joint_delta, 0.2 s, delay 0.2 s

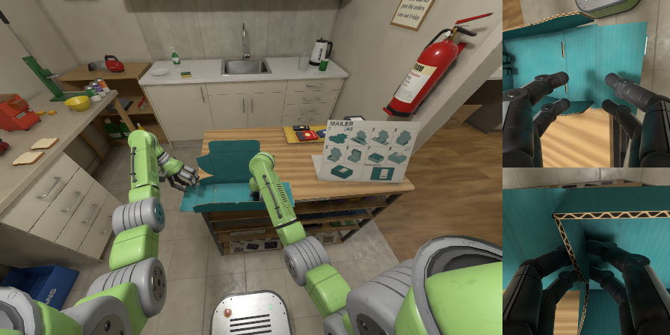R joints -15 -8 62 57 40 -125 -29, 539 -90 880, 17 -2 -98, 6 100 -1, 0, tips 19 -8 145, 18 6 145, -18 7 145, -18 -8 147. L joints 14 32 40 29 102 -164 -30, 575 220 940, -20 -47 -86, 10 86 -49, 41, tips 18 29 146, 18 -28 147, -18 -28 147, -18 28 146. Torso joints 707. Base. Head -6 48. Camera 105 -8 1553, 67 -7 -74, -10 -99 0

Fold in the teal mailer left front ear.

R499497472508481541482500t500510497i500488496m500489495r500513494 L461417597539415490382499t500500499i500500500m500500500r500500500 T499 B500500500 E499500
